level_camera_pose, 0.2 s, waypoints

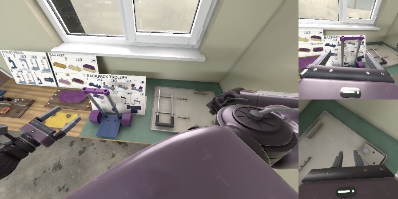R 447 600 338, 41 86 31, 60 1 -80, 33. L -353 382 199, 39 22 90, 92 0 -40, 110. Base. Head -30 54. Camera 710, 0 81 59, 100 0 0
R612650335541586531560501420033 L412596300539522590592500460110 B500500500 E500500

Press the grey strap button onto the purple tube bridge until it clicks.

R618655324548583528550500413033 E501500
